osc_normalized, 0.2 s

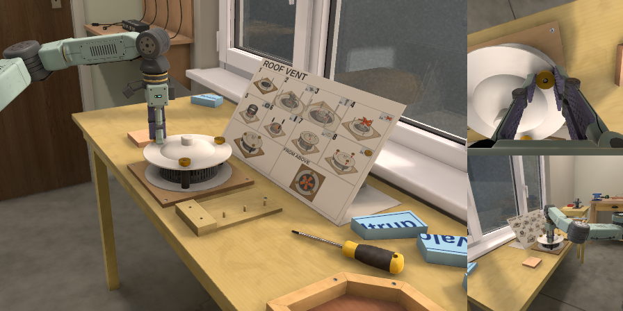R 700 58 98, 0 0 -100, 25 97 0, 28. Base. Camera 264 -1075 568, 47 79 -40, 86 -50 1

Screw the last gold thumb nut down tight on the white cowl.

[0.000, 0.000, 0.000, 0.000, -0.003, -0.344, 1.00, 0.000, 0.000, 0.000]
